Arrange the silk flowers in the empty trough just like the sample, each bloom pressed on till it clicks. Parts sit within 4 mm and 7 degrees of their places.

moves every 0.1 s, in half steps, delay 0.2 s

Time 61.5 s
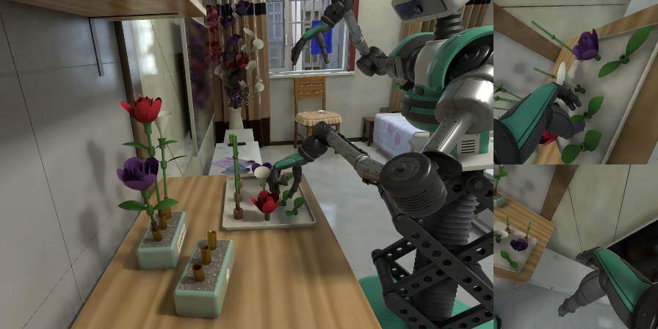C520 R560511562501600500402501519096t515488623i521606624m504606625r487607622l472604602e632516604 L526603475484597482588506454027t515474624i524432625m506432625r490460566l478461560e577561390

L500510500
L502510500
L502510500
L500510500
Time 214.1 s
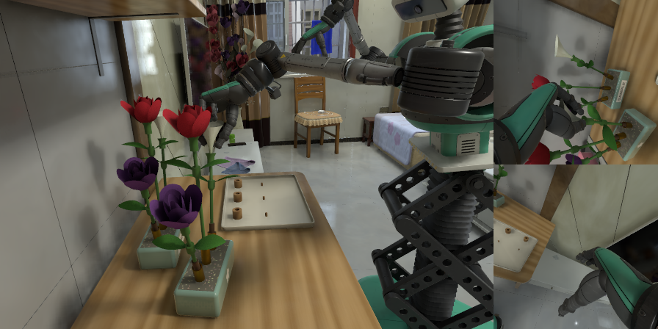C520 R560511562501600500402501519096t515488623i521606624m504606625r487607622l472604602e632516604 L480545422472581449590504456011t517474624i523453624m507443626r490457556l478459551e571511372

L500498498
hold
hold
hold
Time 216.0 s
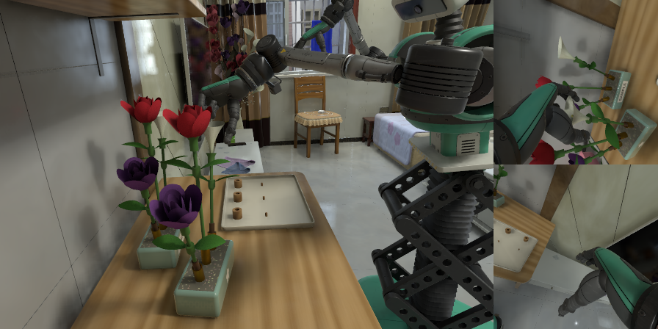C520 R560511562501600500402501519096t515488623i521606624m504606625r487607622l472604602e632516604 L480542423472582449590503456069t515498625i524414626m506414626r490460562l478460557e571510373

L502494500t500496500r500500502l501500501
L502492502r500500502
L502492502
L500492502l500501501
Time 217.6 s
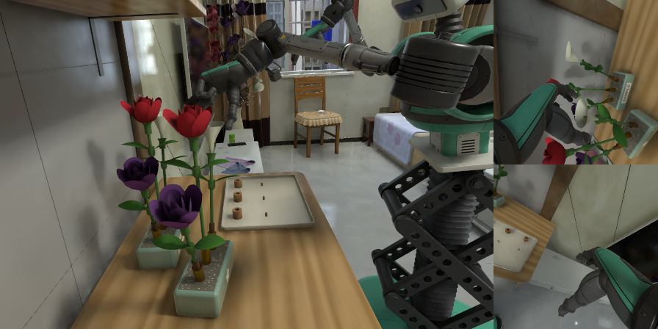C520 R560511562501600500402501519096t515488623i521606624m504606625r487607622l472604602e632516604 L480533425472581449590503456078t515499625i524407626m506407625r490460566l478461560e570508374

L565468498
L586474495e534492467
L594480495e538488464
L592486492
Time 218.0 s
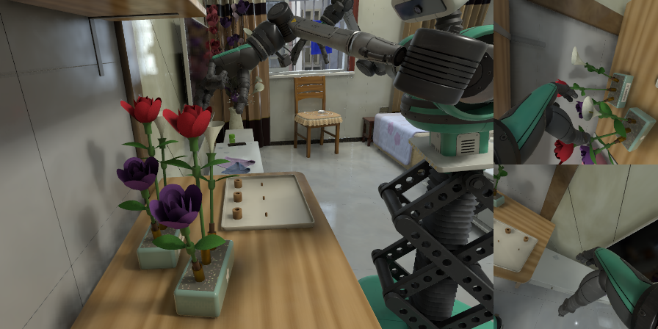C520 R560511562501600500402501519096t515488623i521606624m504606625r487607622l472604602e632516604 L490525426472581449590504456078t515499625i524407626m506407625r490460566l478461560e574505370

L582490493
L562494494
L543498495
L523500496
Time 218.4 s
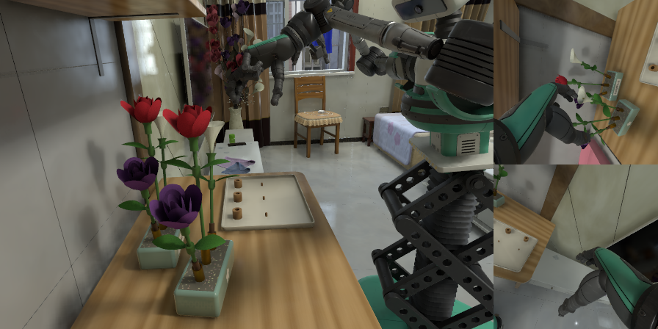C520 R560511562501600500402501519096t515488623i521606624m504606625r487607622l472604602e632516604 L507522424471581449590504456078t515499625i524407626m506407625r490460566l478461560e580505365

hold
hold
hold
hold
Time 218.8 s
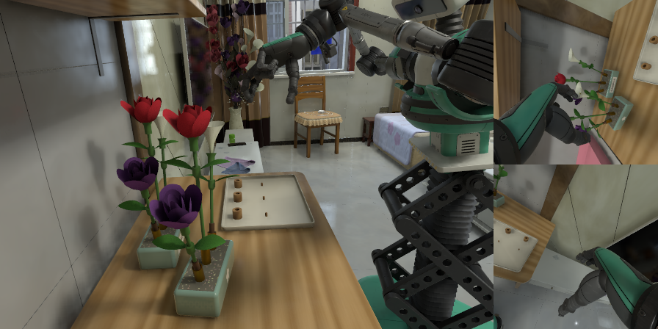C520 R560511562501600500402501519096t515488623i521606624m504606625r487607622l472604602e632516604 L513522423472581449590504456078t515499625i524407626m506407625r490460566l478461560e583505363

hold
hold
hold
hold
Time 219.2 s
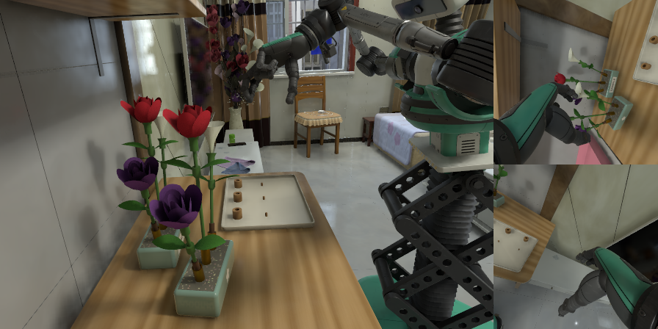C520 R560511562501600500402501519096t515488623i521606624m504606625r487607622l472604602e632516604 L512522424472581449590503456078t515499625i524407626m506407625r490460566l478461560e583505363

hold
hold
hold
hold
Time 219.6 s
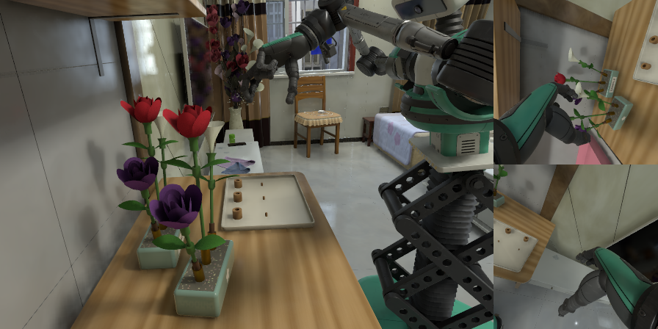C520 R560511562501600500402501519096t515488623i521606624m504606625r487607622l472604602e632516604 L512522424472581449590503456078t515499625i524407626m506407625r490460566l478461560e583505363

done
